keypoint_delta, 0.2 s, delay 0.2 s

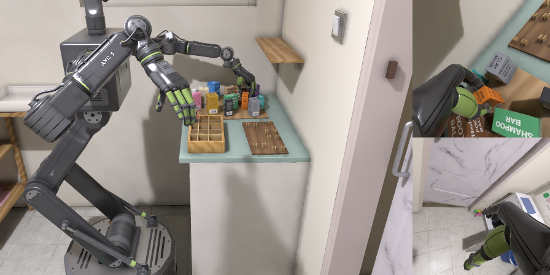R -79 364 860, -1 100 -1, 80 0 -60, 96, tips 15 -12 123, 21 106 124, 4 106 125, -13 107 122, -28 104 102. L 198 623 1712, 0 100 0, -96 0 27, 26, tips 16 -25 125, 20 -66 127, 4 -66 126, -10 -40 66, -21 -39 60. Base. Camera 708, 0 45 89, 100 0 0

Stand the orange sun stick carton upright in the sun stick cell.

R500500500500500500500500500t500500500 L499490496514500497485500504t501484495i500508497m501506497r500500500l500500500
